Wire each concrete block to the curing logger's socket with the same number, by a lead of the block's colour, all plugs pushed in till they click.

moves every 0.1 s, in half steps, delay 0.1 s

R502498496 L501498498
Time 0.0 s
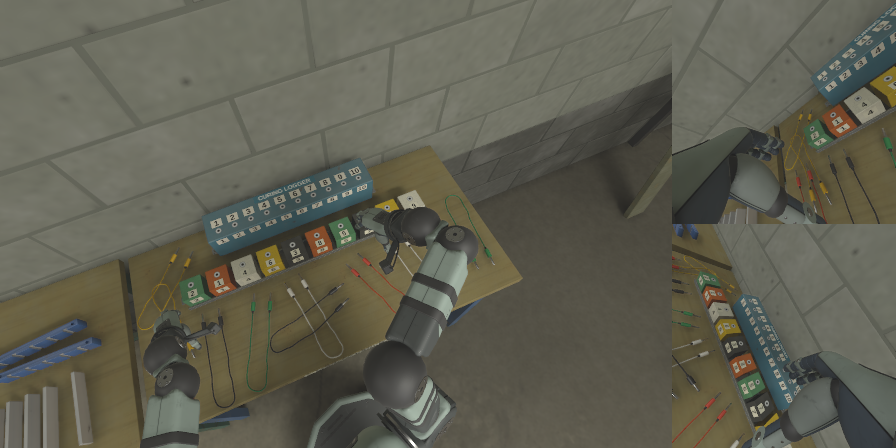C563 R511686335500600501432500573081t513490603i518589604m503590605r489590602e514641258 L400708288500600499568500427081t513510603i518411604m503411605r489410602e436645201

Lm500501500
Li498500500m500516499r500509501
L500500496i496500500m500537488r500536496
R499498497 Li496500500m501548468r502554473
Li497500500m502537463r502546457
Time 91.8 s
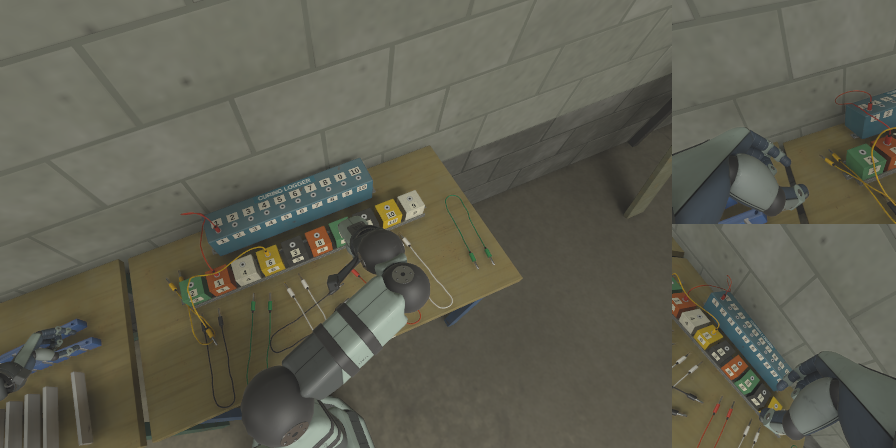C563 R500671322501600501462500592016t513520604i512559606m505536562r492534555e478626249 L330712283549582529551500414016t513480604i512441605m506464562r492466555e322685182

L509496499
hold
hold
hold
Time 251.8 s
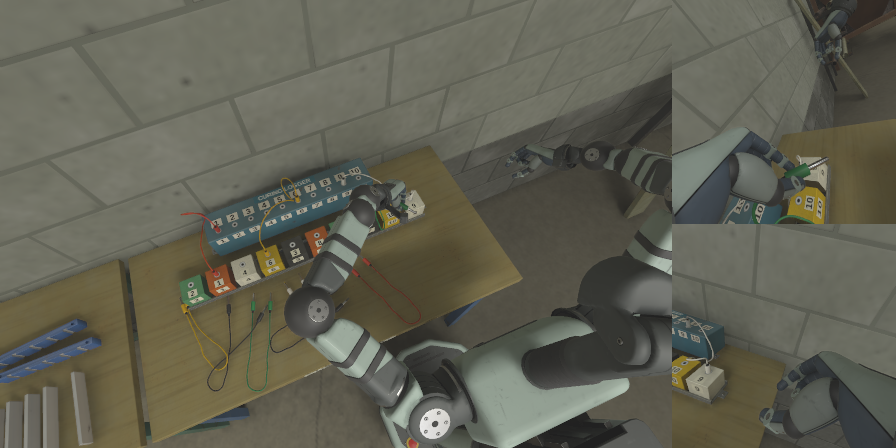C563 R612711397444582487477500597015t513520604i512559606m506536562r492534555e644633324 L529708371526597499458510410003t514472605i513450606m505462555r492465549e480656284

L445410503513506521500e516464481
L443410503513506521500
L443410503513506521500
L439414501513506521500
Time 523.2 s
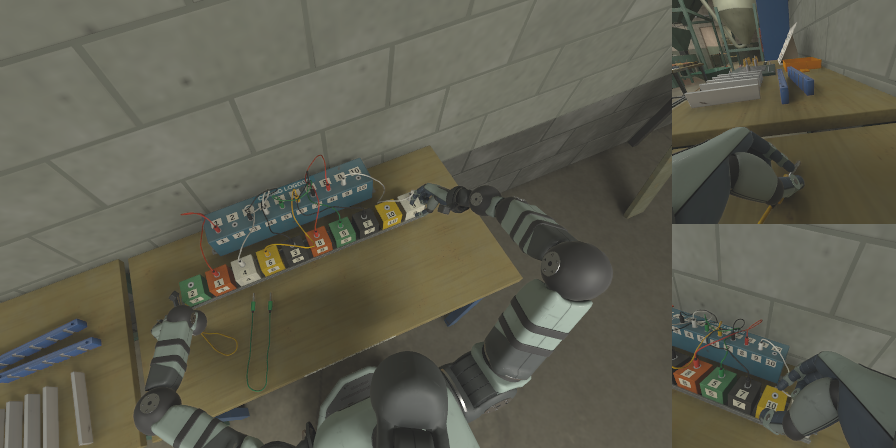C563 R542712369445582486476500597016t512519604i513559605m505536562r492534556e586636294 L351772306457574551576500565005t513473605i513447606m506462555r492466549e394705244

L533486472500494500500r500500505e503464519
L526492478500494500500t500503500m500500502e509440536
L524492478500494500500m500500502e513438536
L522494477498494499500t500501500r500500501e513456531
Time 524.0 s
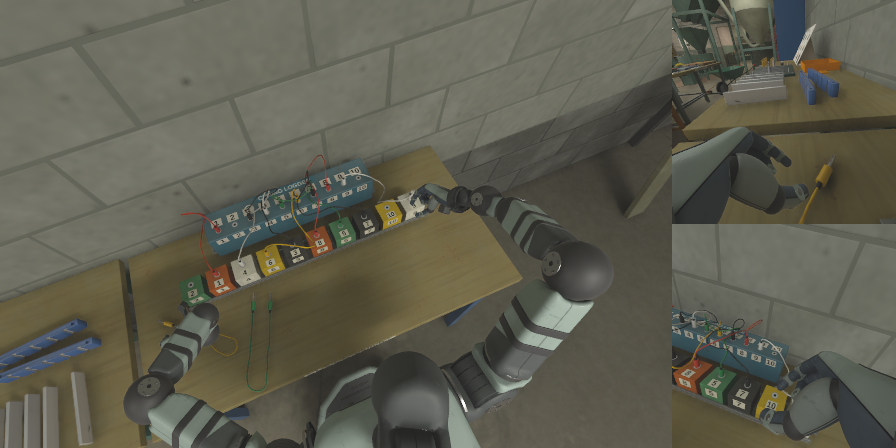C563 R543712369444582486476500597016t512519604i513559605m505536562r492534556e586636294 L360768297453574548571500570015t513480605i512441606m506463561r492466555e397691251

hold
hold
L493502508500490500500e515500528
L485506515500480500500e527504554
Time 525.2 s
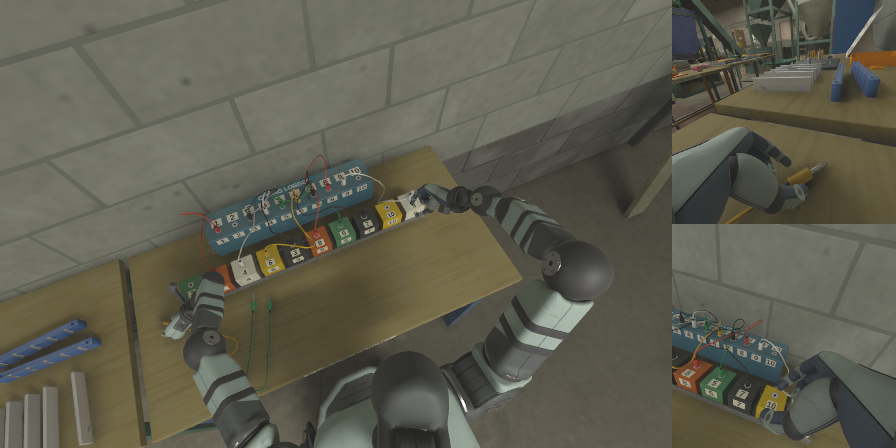C563 R543712370444582486476500597016t512519604i513559605m505536562r492534556e586636294 L353776305437575522534501594015t513480605i512441606m506463562r492466555e419707277

L492514488500484500500e566580525
L497508501502492501500e560572516
L505504513e534540507
L503508503e508510501
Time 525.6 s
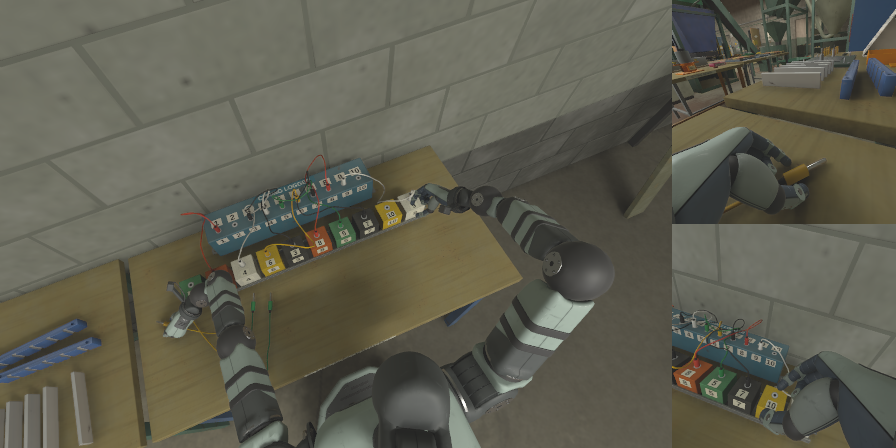C563 R543712369444582486476500597016t512519604i513559605m505536562r492534556e586636294 L352778306435574518527500596016t513480605i513440606m506463562r492466555e429719281

hold
hold
hold
L499506493t500496500i500505500
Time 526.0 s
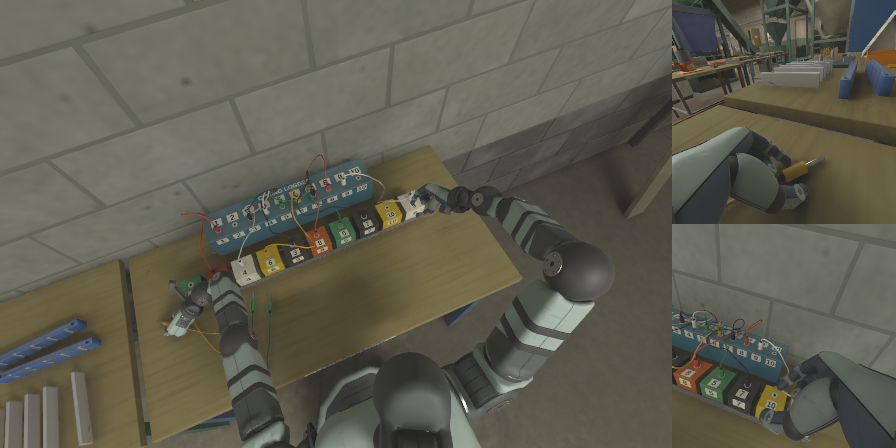C563 R543712369444582486476500597016t512519604i513559605m505536562r492534556e586636294 L352778306435574518527500596016t513480605i513440606m506463562r492466555e429719281

L499504493t500494500i500506500
Li500507500e494490500
Lt500495500i500508499
Lt499495500i500509499
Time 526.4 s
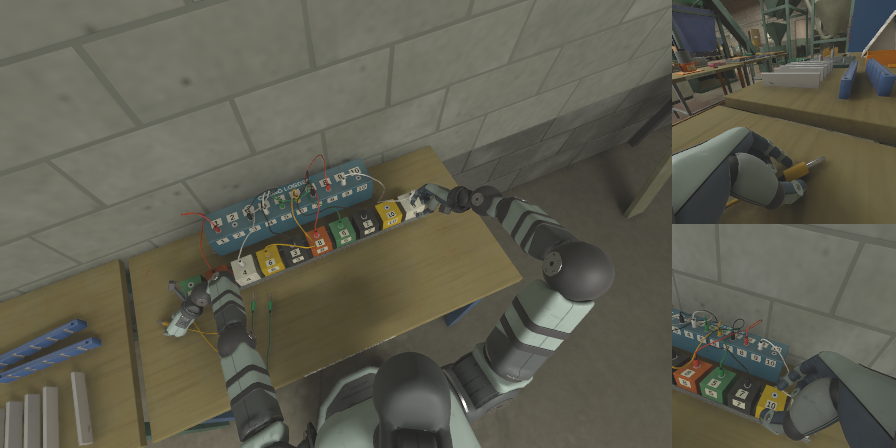C563 R543712369444582486476500597016t512519604i513559605m505536562r492534556e586636294 L352778306435574518527501596008t513474605i513445606m506463562r492466555e428717281

Lt499495500i500509499
L500502496t499495500
Lt499498499i500503499
Lt500493497i501508497m500501499r500500499
Lt501488495i502513495m500500497r500500497
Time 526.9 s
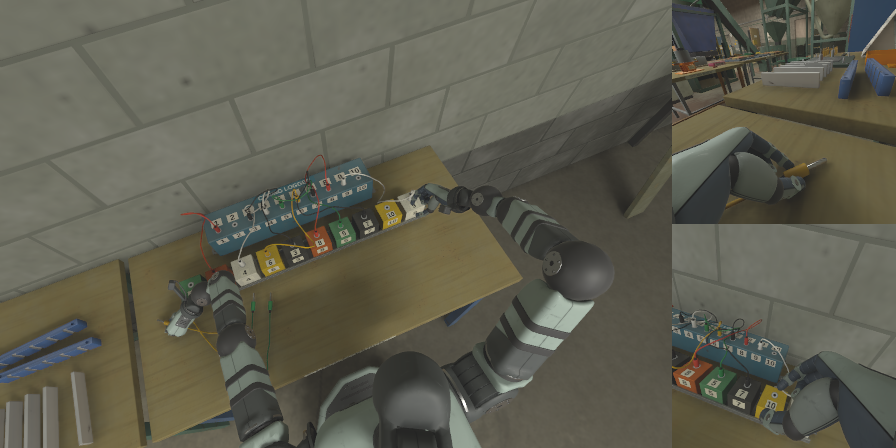C563 R543712369444582486476500597016t512519604i513559605m505536562r492534556e586636294 L352778306435574518527500596004t513472605i513448606m506463562r492466555e428717281

Lt501484494i503515494
Lt501485495m500500497
L499500493t501483494i503517493m500500497r500500498
L499490493t501479492i502521491r500500498
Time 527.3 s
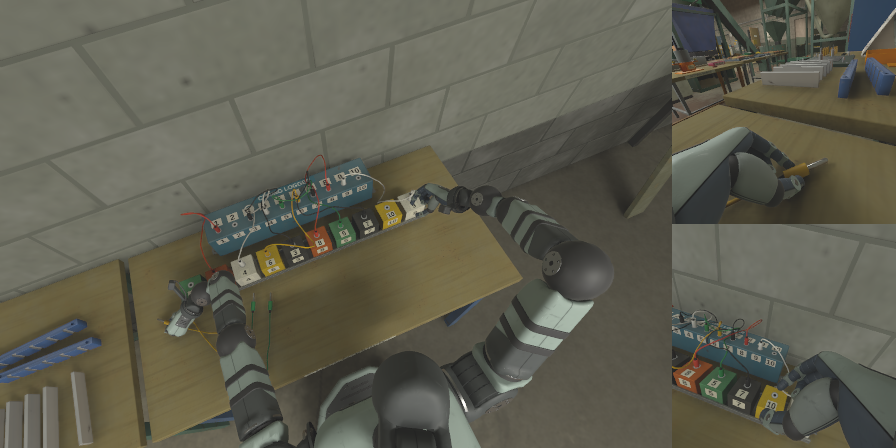C563 R543712369444582486476500597016t512519604i513559605m505536562r492534556e586636294 L352778306436574518527500596002t514471604i515450605m506463559r492466552e428717281

L499476493i502521490m500500497r500500498
L500458494t502482493i500518492r500500498e478436502
L501444492t504489496i499511496m500500498r500500498e478422502
L502428494t505490497i501509497m500500498r500499498e485418500
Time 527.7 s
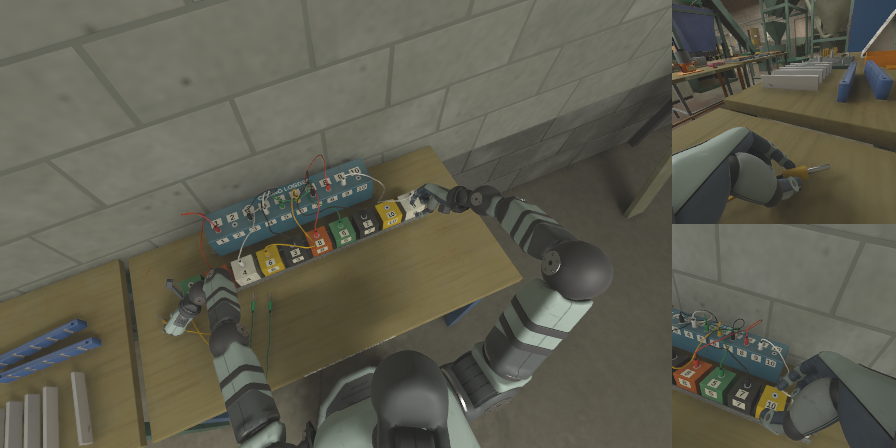C563 R542712370444582486476500597016t512519604i513559605m505536562r492534556e586636294 L352772306436574518528500596001t510471604i513451605m506463556r492466550e424704281

L502418494t505490497m500500498r500499498e494416500
L502404494e504410500
L502392494m500499498r500499499e512408496
L502390496e525414497
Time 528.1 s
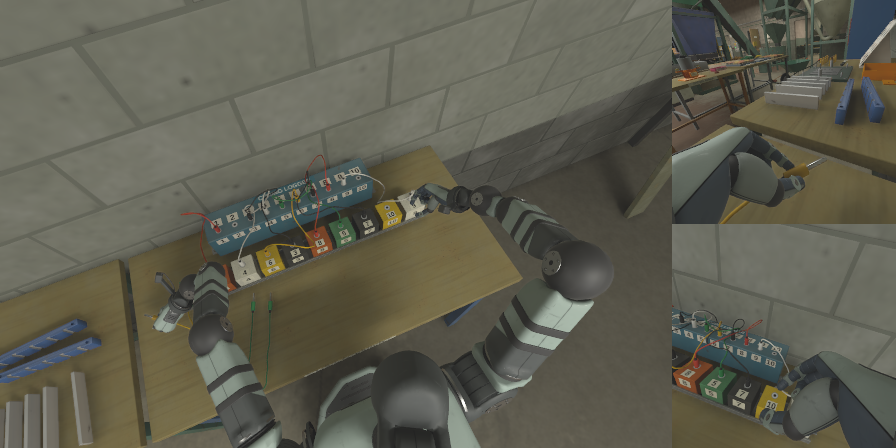C563 R543712369444582486476500597016t512519604i513559605m505536562r492534556e586636294 L352754306436574518527500596002t514472604i513450605m506463554r492465548e423684280

L502392496e533422498
L502406496e535440499
L500426496e527460498
L499456497
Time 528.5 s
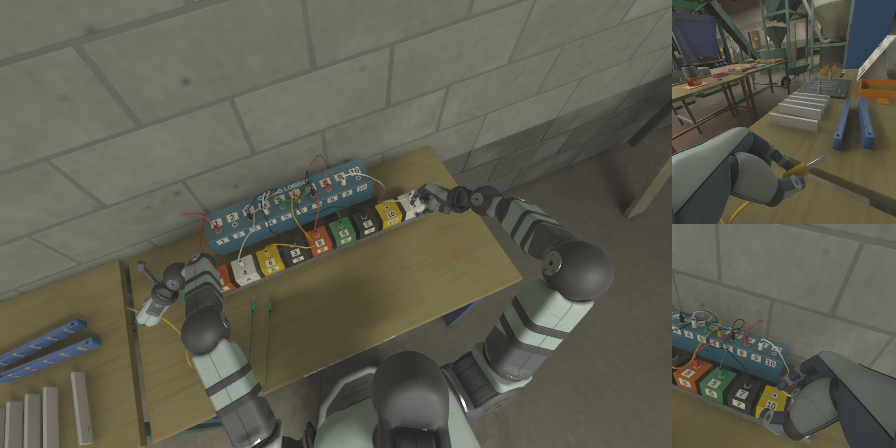C563 R543712369444582486476500597016t512519604i513559605m505536562r492534556e586636294 L352733306435574518527500596003t514472604i513450605m506462552r492464547e430669279

hold
Lt500489497r500499499
hold
hold
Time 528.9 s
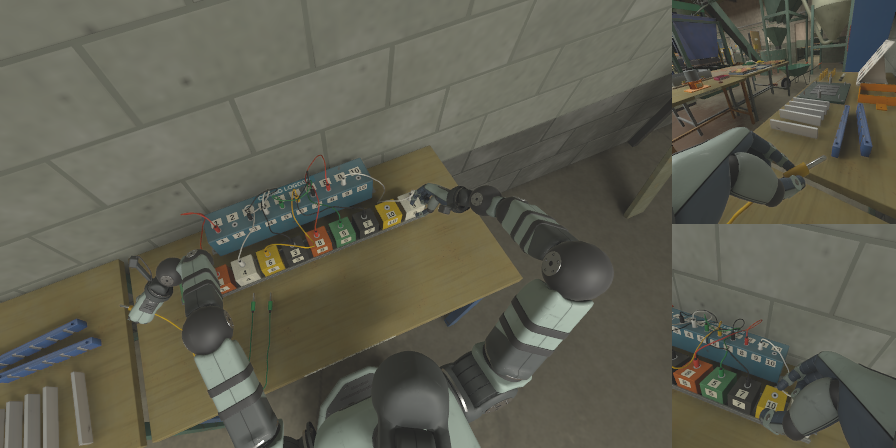C563 R543712370444582486476500597016t512519604i513559605m505536562r492534556e586636294 L352729306436574518527500596003t514472605i513450605m506462552r492464547e430669279

hold
L500500494
hold
L500500496
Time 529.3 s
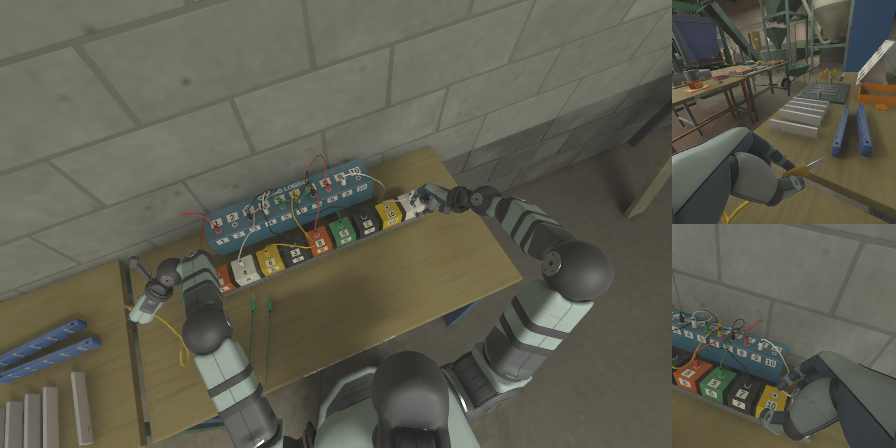C563 R543712369444582486476500597016t512519604i513559605m505536562r492534556e586636294 L352730305436574518527500596003t513472605i513450605m506462552r492463547e430668279

hold
hold
hold
hold
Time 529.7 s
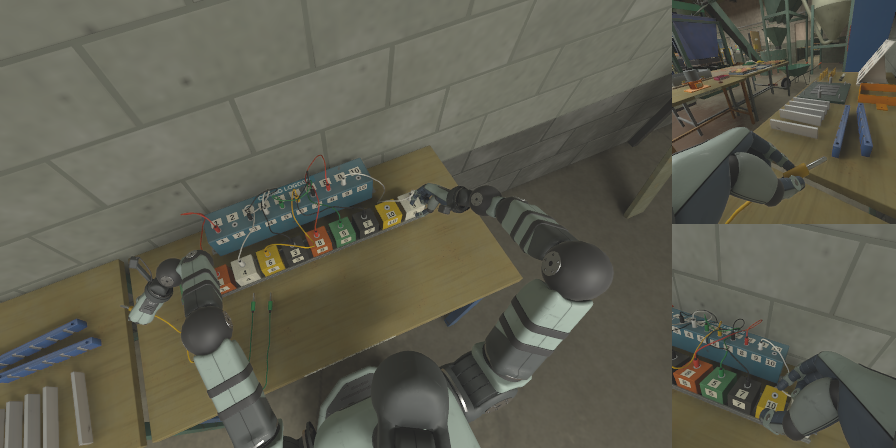C563 R543712369444582486476500597016t512519604i513559605m505536562r492534556e586636294 L352730305436574518527500596003t513472605i513450605m506462552r492463547e430668279

L502500496500502500500
L503502497
L506506496499504497500
L508510497500508496500
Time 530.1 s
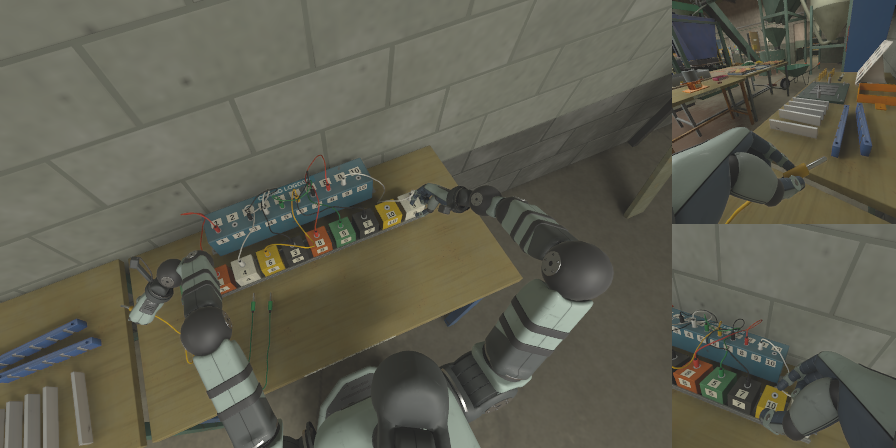C563 R543712369444582486476500597016t512519604i513559605m505536562r492534556e586636294 L352730305436574519528500596003t513472605i513450605m506462552r492463547e430668279

L512512498500510496500
L515514500498512495500e488492487
L520518499496516494500e483492484
L523520501497520492500e482486480
